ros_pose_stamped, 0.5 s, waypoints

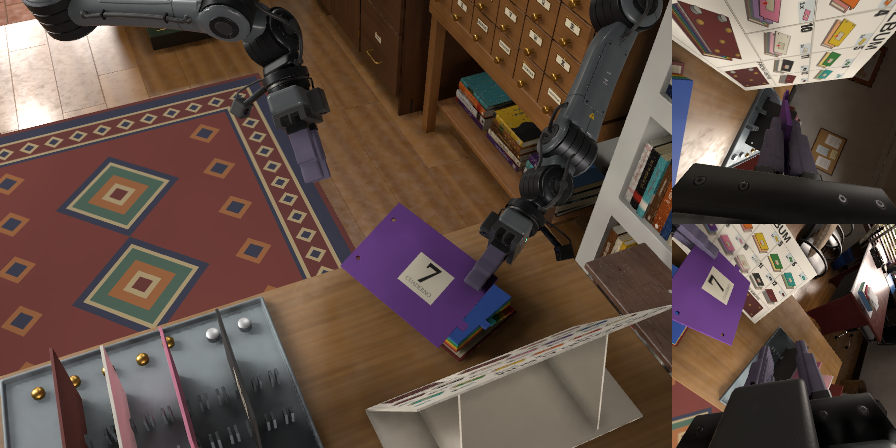R 520 -78 382, 70 28 -65, 71 -24 66, 30. L 582 170 188, 69 -64 -33, 34 -12 93, 9. Base. Camera 1271 -58 1081, -68 1 -73, 3 100 -2
right_pose: {position: {x: 0.5202, y: -0.0783, z: 0.3821}, orientation: {x: 0.683, y: 0.600, z: 0.391, w: 0.142}}
right_gripper: {position: 0.0300}
left_pose: {position: {x: 0.5820, y: 0.1700, z: 0.1884}, orientation: {x: 0.723, y: 0.378, z: 0.192, w: 0.546}}
left_gripper: {position: 0.0087}
base: {forward: 0.0000, left: 0.0000, turn_left: 0.000}

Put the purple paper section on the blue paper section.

right_pose: {position: {x: 0.5077, y: -0.0761, z: 0.3727}, orientation: {x: 0.708, y: 0.582, z: 0.380, w: 0.123}}
left_pose: {position: {x: 0.5372, y: 0.2223, z: 0.1214}, orientation: {x: 0.675, y: 0.299, z: 0.245, w: 0.628}}
left_gripper: {position: 0.0000}
base: {forward: 0.0000, left: 0.0001, turn_left: 0.000}
